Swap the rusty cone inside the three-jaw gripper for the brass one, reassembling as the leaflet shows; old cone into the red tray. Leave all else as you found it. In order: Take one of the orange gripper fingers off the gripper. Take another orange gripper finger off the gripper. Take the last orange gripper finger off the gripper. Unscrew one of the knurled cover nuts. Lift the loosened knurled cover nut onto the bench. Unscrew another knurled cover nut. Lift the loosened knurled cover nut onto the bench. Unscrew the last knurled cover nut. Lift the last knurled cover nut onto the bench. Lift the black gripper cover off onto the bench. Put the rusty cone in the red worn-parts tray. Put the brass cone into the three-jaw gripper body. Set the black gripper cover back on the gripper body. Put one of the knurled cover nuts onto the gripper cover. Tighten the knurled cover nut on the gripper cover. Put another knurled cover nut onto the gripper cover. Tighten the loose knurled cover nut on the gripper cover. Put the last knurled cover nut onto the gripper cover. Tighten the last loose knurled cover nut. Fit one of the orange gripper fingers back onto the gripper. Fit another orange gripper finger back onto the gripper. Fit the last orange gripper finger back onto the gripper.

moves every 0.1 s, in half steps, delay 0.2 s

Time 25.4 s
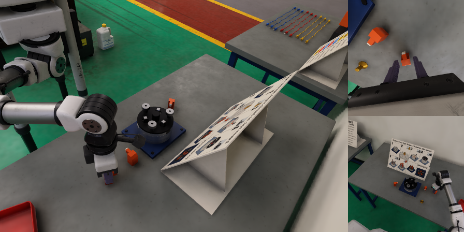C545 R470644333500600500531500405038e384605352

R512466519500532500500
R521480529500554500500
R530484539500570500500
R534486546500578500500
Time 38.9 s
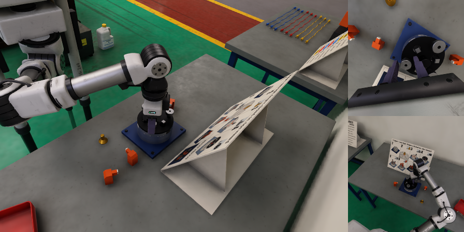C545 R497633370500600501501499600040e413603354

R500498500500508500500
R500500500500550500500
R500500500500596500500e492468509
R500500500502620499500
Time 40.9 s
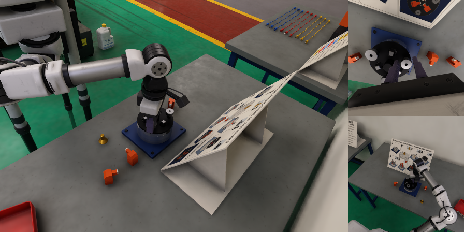C545 R497633370500600500467500406035e409591358

R500500500502626499500e499496502
R500500500500626500500e502502499
R500500500500626500500e501496502
R500500500500624500500e502502499
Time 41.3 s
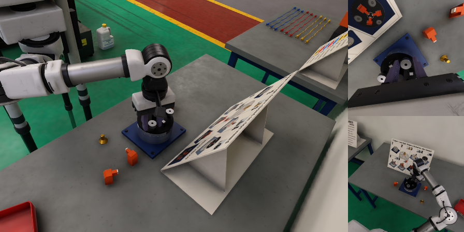C545 R497633370500600500405500467035e409590358

R500500500500624500500e499496502
R501500502502626499500
R500500500502618499479
R499500498500576500500
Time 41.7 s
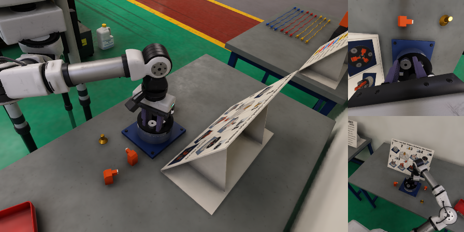C545 R497633370500600500415500553035e409590358

R500500500500530500500
hold
hold
hold
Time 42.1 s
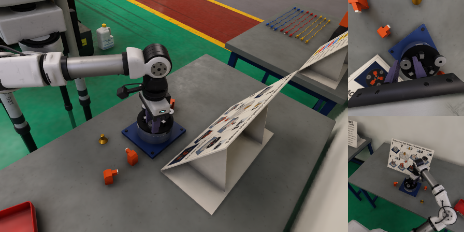C545 R497633370500600500457500590035e408585360

hold
hold
R501498502500450500500
R501498502500400500500e507538481
R501498502500376500500
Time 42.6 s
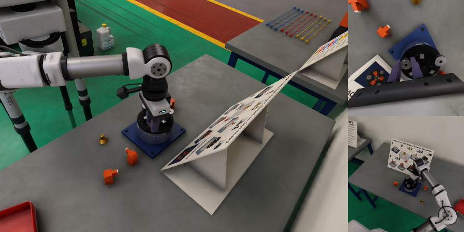C545 R497633370500600500455500589025e408585360

R498498501498374501500
R500498500498372501500
R500498500500372500500
R501498502500374500500e513540488
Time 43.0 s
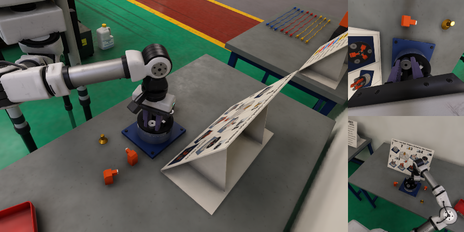C545 R497633370500600500406500535025e410592357

R501498502500374500500e507522494
R500498500500374500500e504504499
R500498500498376501500
R500498500498376501500e500498500
